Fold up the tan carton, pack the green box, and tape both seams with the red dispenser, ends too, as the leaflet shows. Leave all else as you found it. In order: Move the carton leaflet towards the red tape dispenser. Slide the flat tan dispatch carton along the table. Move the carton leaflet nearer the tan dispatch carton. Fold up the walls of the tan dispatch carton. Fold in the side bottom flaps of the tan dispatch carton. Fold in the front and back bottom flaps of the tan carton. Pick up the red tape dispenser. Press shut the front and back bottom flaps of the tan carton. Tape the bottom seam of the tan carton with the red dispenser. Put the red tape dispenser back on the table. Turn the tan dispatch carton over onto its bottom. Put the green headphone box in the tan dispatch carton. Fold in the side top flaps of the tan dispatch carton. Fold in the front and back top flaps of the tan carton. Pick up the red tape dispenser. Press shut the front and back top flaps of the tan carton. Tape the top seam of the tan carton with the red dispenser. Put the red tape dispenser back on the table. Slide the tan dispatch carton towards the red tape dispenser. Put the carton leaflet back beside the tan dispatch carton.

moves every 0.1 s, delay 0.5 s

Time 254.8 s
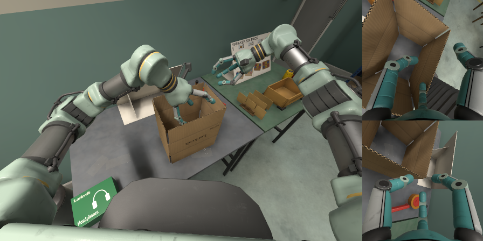C550 R544588388424564505473462588044t500470646i526515647m474515646e597560315 L515594347552582524585450484096t500576646i517490647m437464647e424578322 E503550

L455498529
L455499529
L455499529
L455498529
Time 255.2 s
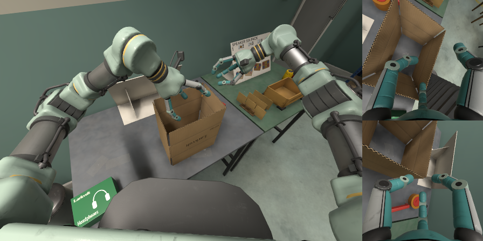C550 R544588388424564505473462588044t500470646i526515647m474515646e596560315 L507584347552582524585450484096t500576646i517490647m437464647e417572321 E503550

L455498529501500500500e482496490
L464498524e488498493
L478499514
hold
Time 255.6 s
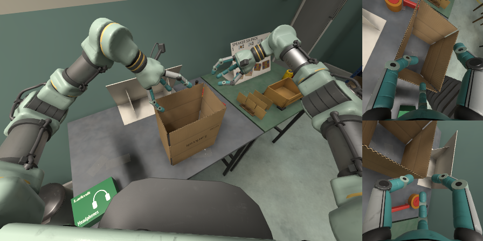C550 R544589388424564505473462588044t500470646i526515647m474515646e597560315 L491583357552582524585450485096t500576646i517490647m437464647e406570317 E503550

hold
hold
hold
hold
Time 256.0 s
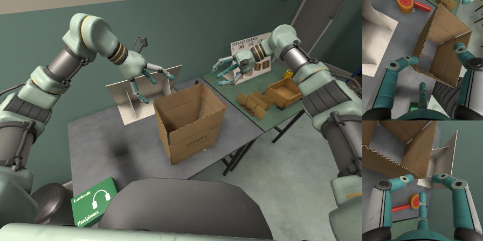C550 R544588388424564505473462588044t500470646i526515647m474515646e597560315 L476582367552582524585450484096t500576646i517490647m437464647e399568313 E503550

hold
R499499497
hold
hold
